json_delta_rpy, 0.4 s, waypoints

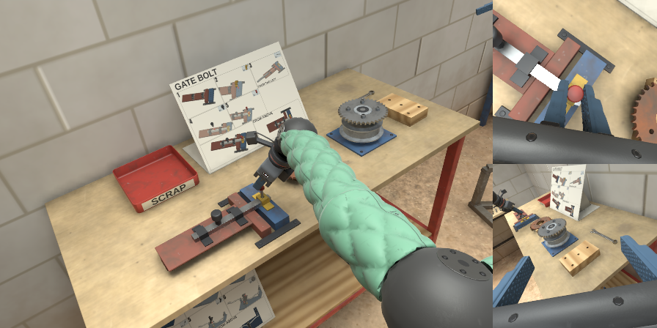R 565 -549 292, 74 62 -27, 62 -78 -8, 110. L 902 281 104, 55 3 -84, 4 -100 0, 18. Base. Camera 423 875 767, 52 -59 -62, -81 -58 -12

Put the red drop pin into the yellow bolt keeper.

{"right": {"position": {"x": -0.1, "y": -0.1, "z": -0.2}, "rotation": {"roll": 0.0, "pitch": -0.1, "yaw": 0.0}}, "left": {"position": {"x": -0.1, "y": -1.0, "z": -15.4}, "rotation": {"roll": -0.1, "pitch": -0.1, "yaw": -0.1}, "grip": 0.00}}
